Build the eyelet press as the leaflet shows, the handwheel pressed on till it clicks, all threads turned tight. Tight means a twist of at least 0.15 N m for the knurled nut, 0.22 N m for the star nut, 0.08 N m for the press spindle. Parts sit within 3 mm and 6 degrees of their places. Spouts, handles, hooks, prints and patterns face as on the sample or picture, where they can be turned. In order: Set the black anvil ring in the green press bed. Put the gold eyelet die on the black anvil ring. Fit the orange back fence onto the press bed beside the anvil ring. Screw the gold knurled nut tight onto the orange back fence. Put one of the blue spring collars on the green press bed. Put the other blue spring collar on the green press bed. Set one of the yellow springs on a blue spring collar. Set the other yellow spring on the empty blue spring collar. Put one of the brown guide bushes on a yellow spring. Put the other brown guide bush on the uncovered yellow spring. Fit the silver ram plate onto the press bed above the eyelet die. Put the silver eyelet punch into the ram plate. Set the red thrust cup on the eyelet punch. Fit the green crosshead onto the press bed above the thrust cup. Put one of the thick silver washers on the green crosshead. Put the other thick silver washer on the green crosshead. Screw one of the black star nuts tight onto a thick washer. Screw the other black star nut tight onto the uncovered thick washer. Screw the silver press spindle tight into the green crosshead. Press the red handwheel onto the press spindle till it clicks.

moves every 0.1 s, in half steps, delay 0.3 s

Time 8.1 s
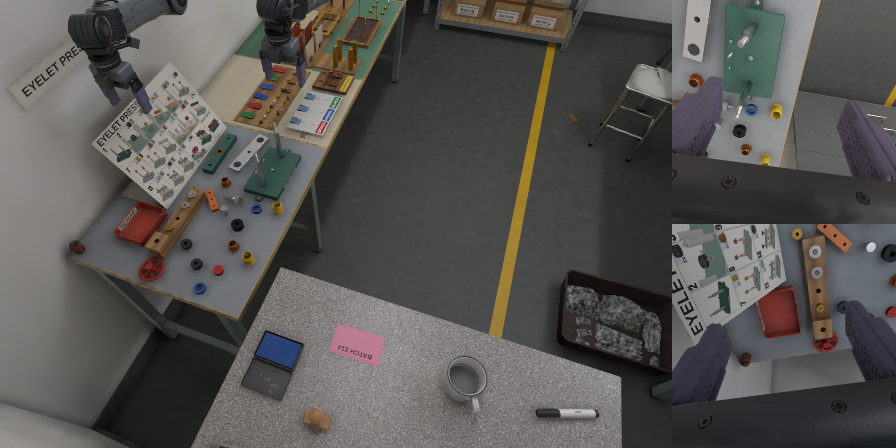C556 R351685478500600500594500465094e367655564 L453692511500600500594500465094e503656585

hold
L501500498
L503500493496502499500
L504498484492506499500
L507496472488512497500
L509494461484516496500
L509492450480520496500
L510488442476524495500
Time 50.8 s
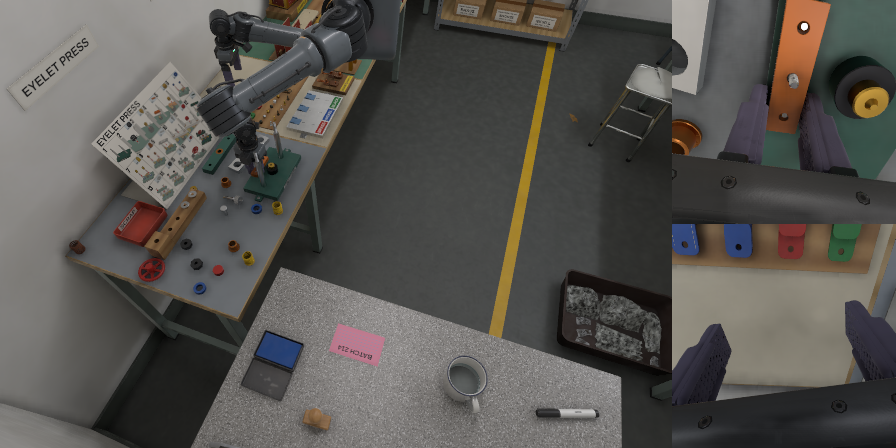C556 R390750597500600500488500401094e477720602 L417775496500600500594500465028e427658440

L498462499
L493444497500496500500
L484440496500492500500
L466458493500486500500
L447480488498478499514
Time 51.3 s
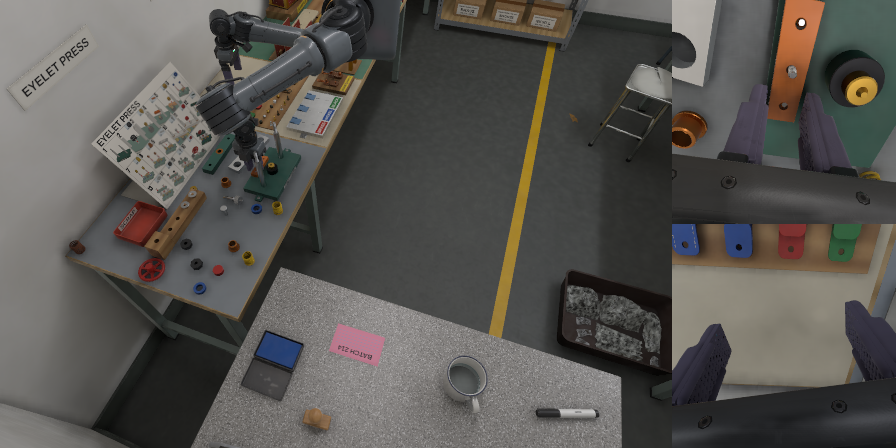C556 R390750597500600500488500401094e477720602 L417768496500600500594500466028e428654437

L430498481498472499500
L420510479500468500500
L416514478500466500500e486502520
L416514478500466500500
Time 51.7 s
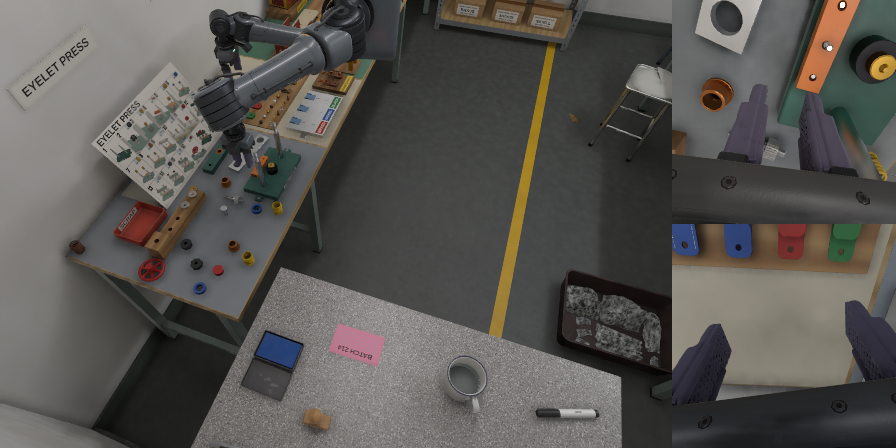C556 R390750597500600500488500401094e477720602 L406762493500600500598500481028e428651437

L416514478500466500500
L416514478500466500500
L416514478499466502500
L418512478499466502500
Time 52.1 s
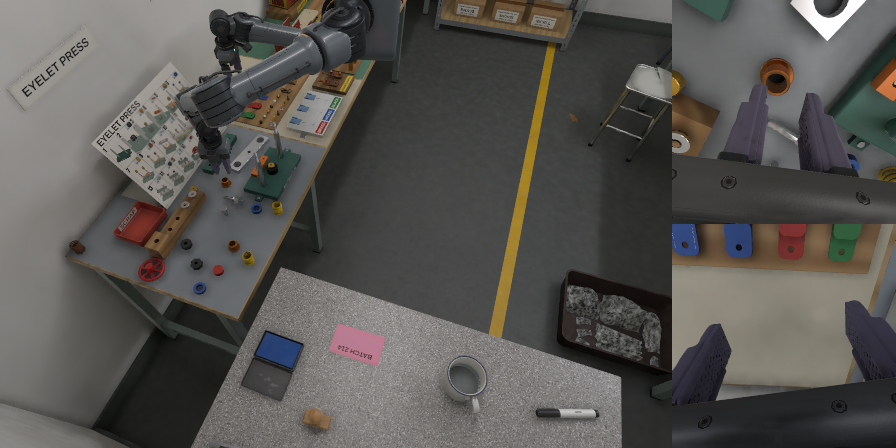C556 R390750597500600500488500401094e477720602 L387765488501600500600499507042e425653442

L430512481500470500500
L441510485500474500500
L457506489499482502500
L471504493499488502500
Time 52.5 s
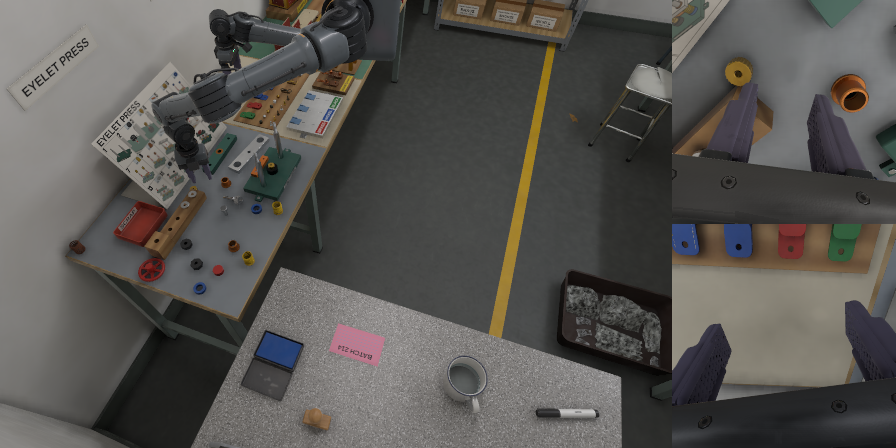C556 R390750597500600500488500401094e477720602 L370768484501600500595499532042e421657451

L484502496
hold
hold
hold
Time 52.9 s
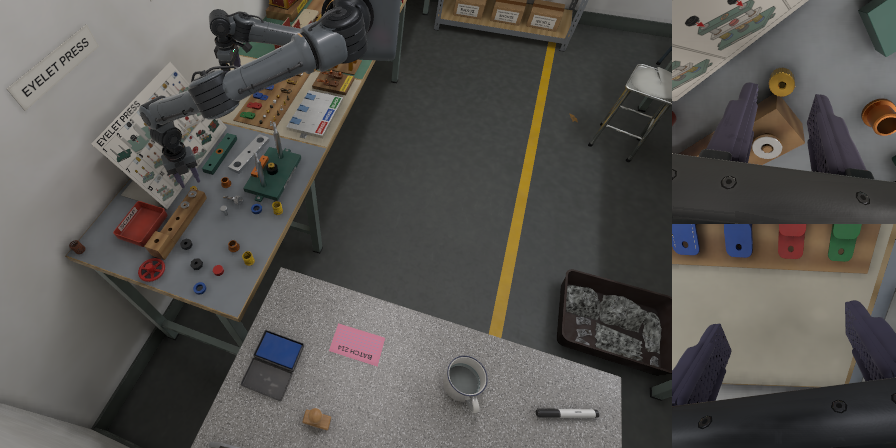C556 R390750597500600500488500401094e477720602 L363769482501600500591500542042e419659456

L500512500
L500524500
L501536503
L499538502
L500532500
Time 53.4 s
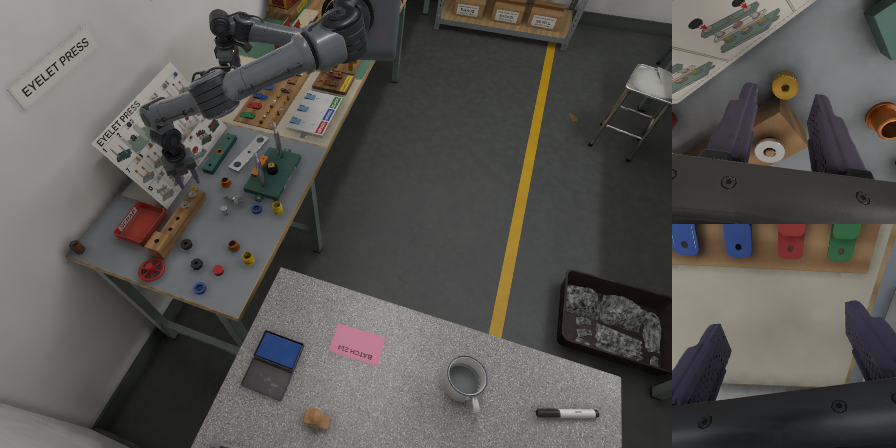C556 R390750597500600500488500401094e477720602 L363772482500600500591500541042e419661457

L500522500
L498512499
hold
hold
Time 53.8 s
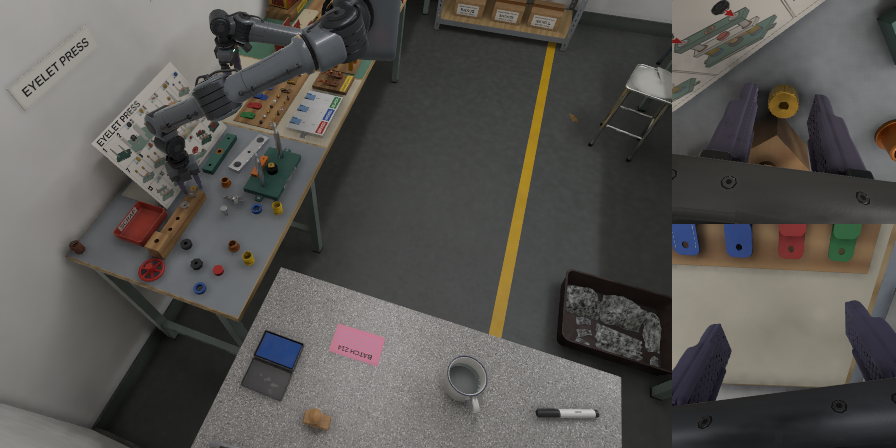C556 R390750597500600500488500401094e477720602 L363779482500600500591500541042e419665461

L500498500500500500473
hold
hold
hold
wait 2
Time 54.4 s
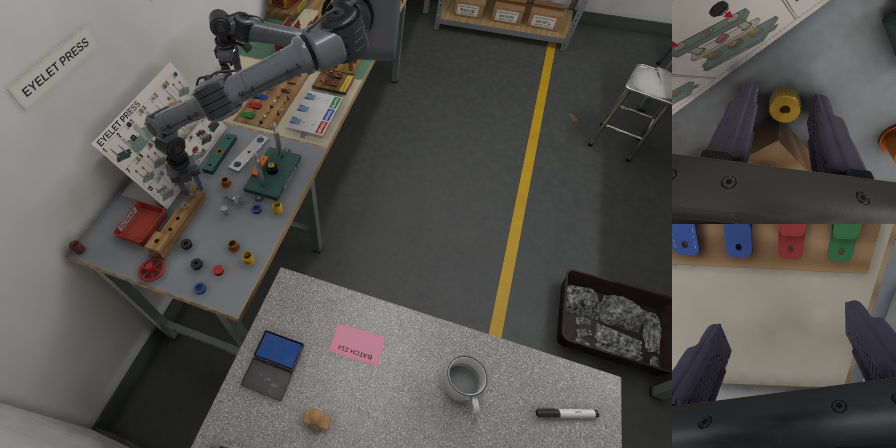C556 R390750597500600500488500401094e477720602 L362779482500600500591500541042e419666461

hold
hold
hold
L500500500500500500490
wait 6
L500484500
L502464501
L500442500
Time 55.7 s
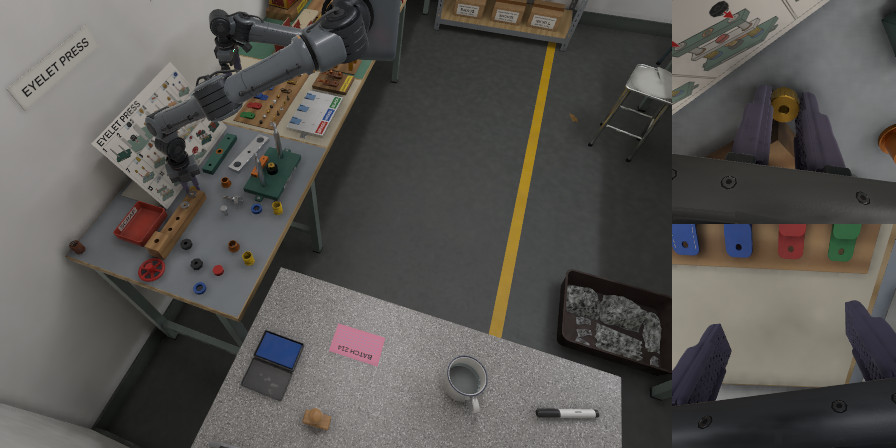C556 R390750597500600500488500401094e477720602 L362779482500600500591500541022e419666461

L506432502500498500500
L525440508500490500500
L545456516500482500500
L566474524501474498500
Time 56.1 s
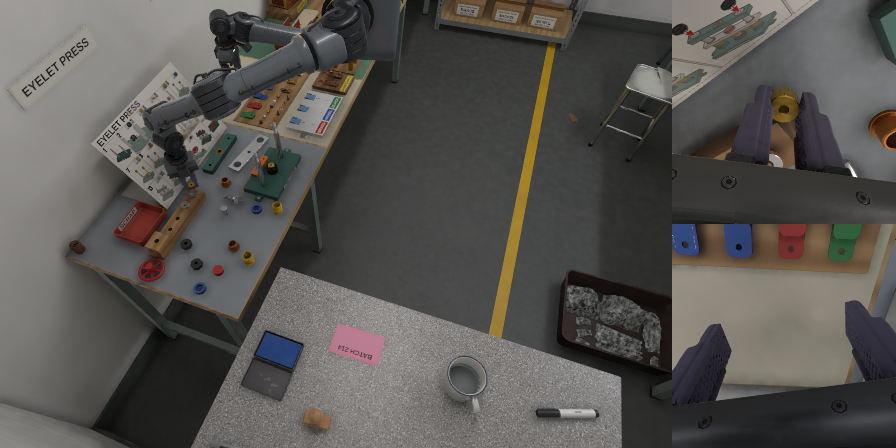C556 R390750597500600500488500401094e477720602 L363770482500600500591500542022e419658455

L580486527501470498500
L585492529500468500500
L586492532500466500500e518498471
L586490532501466498500
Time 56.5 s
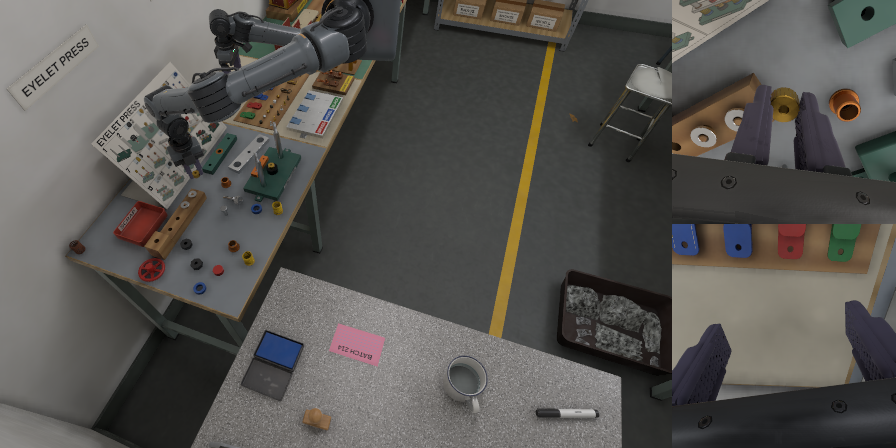C556 R390750597500600500488500401094e477720602 L374761486500600500583500555022e424655444

L584490531501466498500
L585490529500466500500
L584490531500466500500
L581492530501468498500
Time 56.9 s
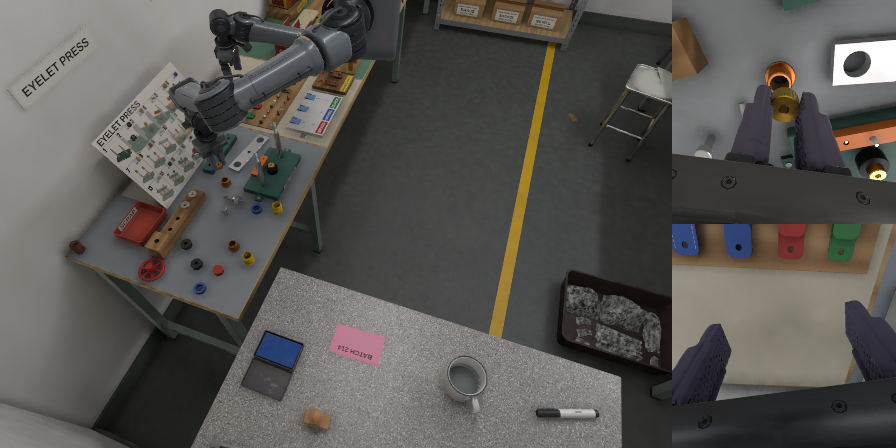C556 R390750597500600500488500401094e477720602 L393759493500600500566500575022e428655438

L575498528501470498500
L560516522500476500500
L544534515500482500500
L524536510
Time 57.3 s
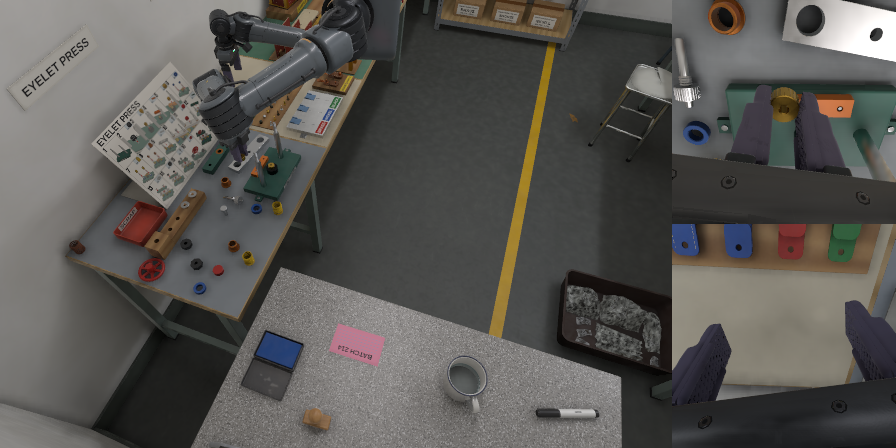C556 R390750597500600500488500401094e477720602 L411757500500600500546500589022e430658436

L507528503500496500500
L502514501
L501504498
hold
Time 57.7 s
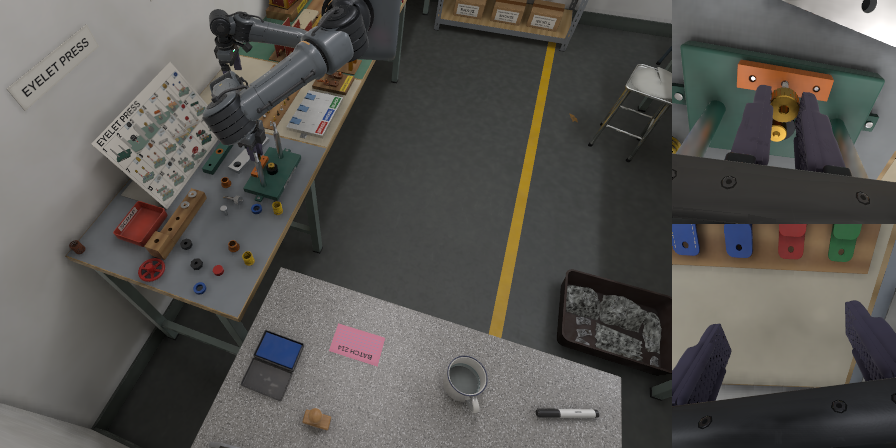C556 R390750597500600500488500401094e477720602 L420763503500600500536500593022e430663437

hold
hold
L500504500
L500508500
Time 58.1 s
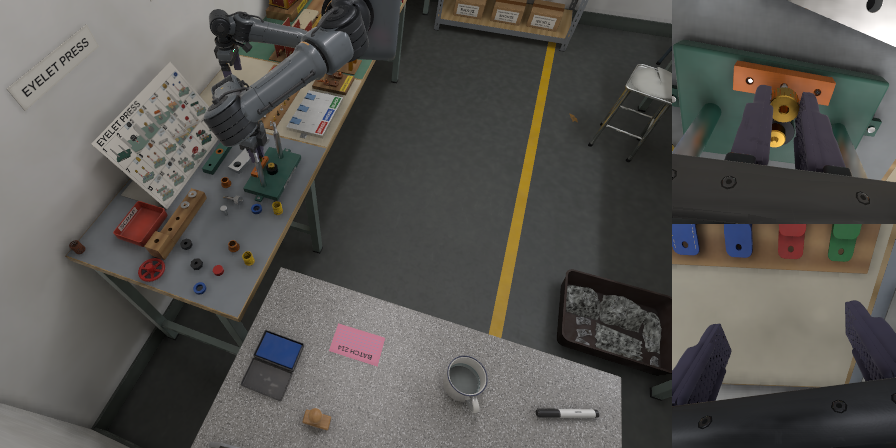C556 R390750597500600500488500401094e477720602 L420765503500600500535500594022e430663437

L500512500
L500512500
L500510500
L500510500
L500510500e495498507
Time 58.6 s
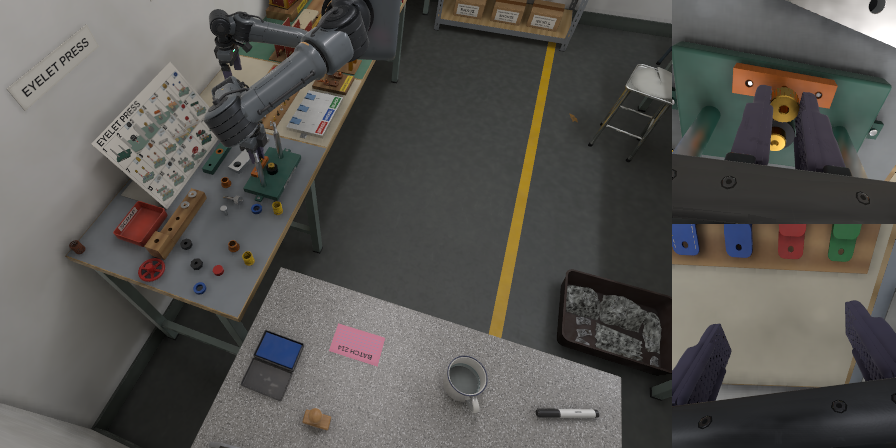C556 R390750597500600500488500401094e477720602 L420767503500600500535500594022e430664438

L502510501
L500508500
L501506498
hold
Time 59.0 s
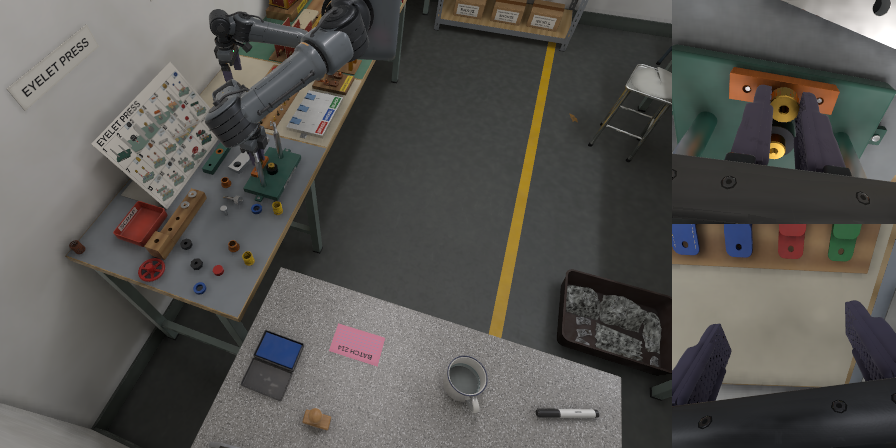C556 R390750597500600500488500401094e477720602 L420769503500600500535500594022e430664439

L500500500
hold
hold
hold
hold
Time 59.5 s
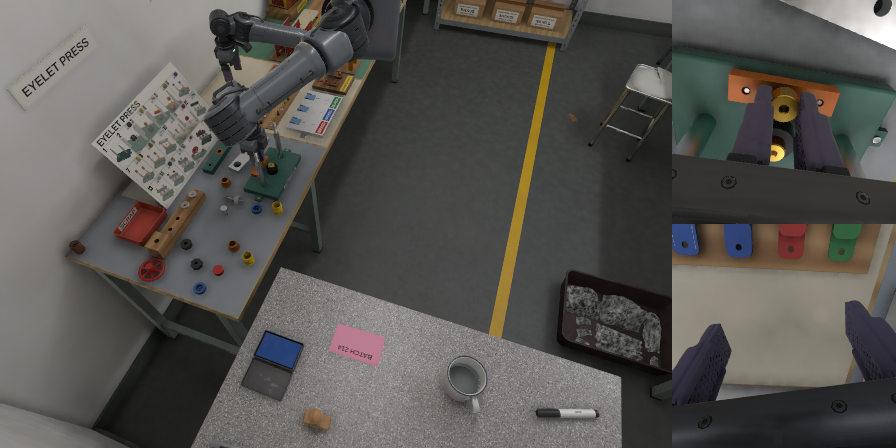C556 R390750597500600500488500401094e477720602 L420769503500600500535500594021e430664439

hold
L501500498500542500504
L501500498500582500500
L501500498498594499500
L501500498498596499500
L501500498500596500500e490482509
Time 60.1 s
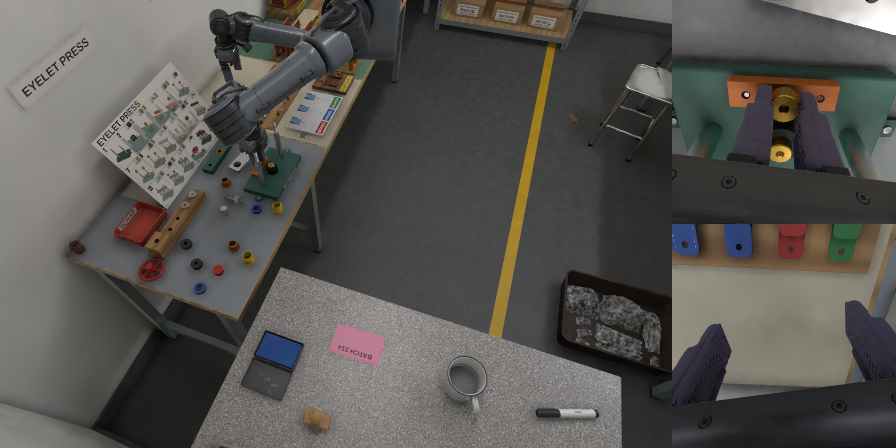C556 R390750597500600500488500401094e477720602 L420769503500600500562500579021e429663439

L501500498500596500500
L501500498498594499500
L501502498498590499512
L501502498500566500500
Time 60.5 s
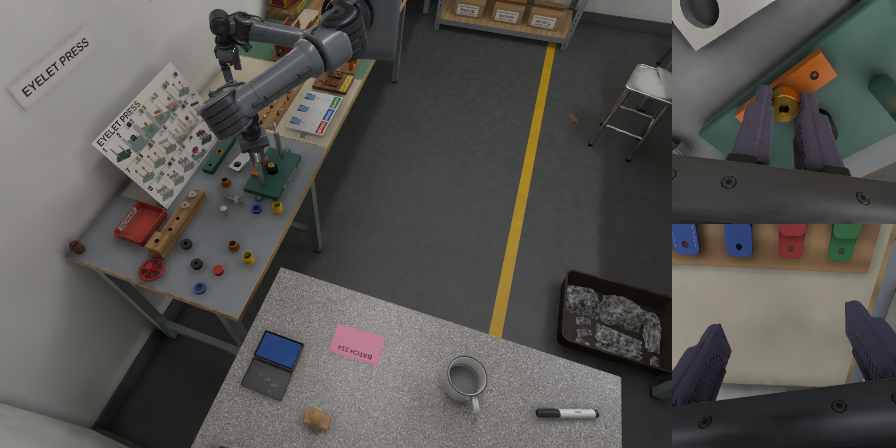C556 R390750597500600500488500401094e477720602 L420769503500600500599500517021e427660440

L499500502500532500500
L500500500500472500500
L500500500500418500500e504506495
L501500498500394500500
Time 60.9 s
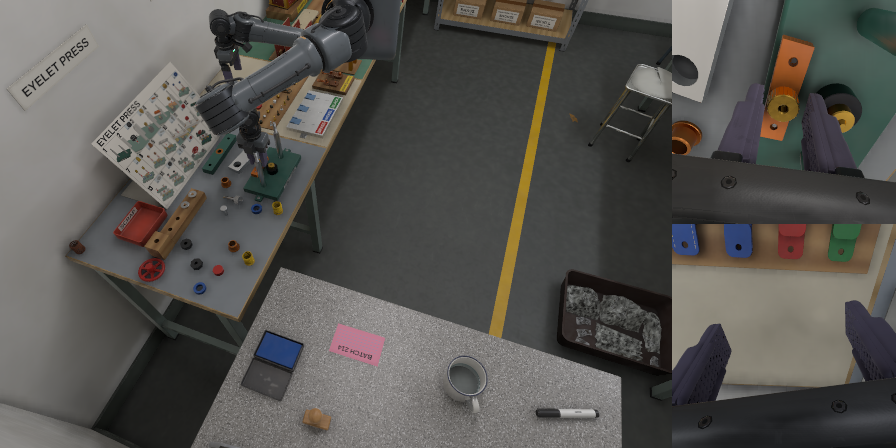C556 R390750597500600500488500401094e477720602 L420769503500600500595500469033e426658442

L497498501500392500500
L499500502500392500500
L499500502500390500500
L500500500500390500500
